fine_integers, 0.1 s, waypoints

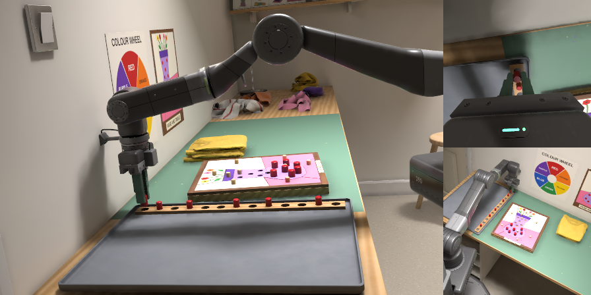R 793 -224 47, 0 0 -100, -36 -93 0, 17. Base. Camera 733 960 420, -12 -97 -23, -98 14 -10
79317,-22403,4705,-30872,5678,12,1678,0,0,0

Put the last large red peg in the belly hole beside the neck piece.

78008,-22830,7782,-30833,5807,25,977,14,47,-8
